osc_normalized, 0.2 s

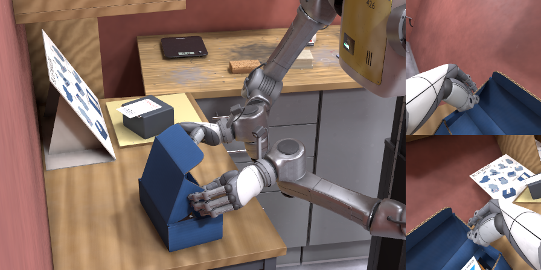R 618 0 124, 78 52 -36, 58 -81 9, 1, tips 17 43 133, 28 62 137, 7 59 135, -11 55 130. L 598 195 126, 86 -35 -36, -41 -90 -11, 2, tips 18 -45 132, 24 -65 135, 5 -63 138, -11 -60 130. Base. Camera 896 1332 911, -23 -85 -47, -96 27 -1

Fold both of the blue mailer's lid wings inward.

[-0.036, -0.016, -0.058, 0.004, -0.113, -0.008, 1.00, 0.000, 0.000, 0.000, 0.000, 0.000, 0.000, 0.000, 0.000, 0.000, 0.000, -0.007, 0.000, -0.036, 0.005, -0.057, 0.017, -0.111, 0.003, 1.00, 0.000, 0.000, 0.000, 0.000, 0.000, 0.000, 0.000, 0.000, 0.000, 0.000, 0.000, 0.000, 0.000, 0.000, 0.000]
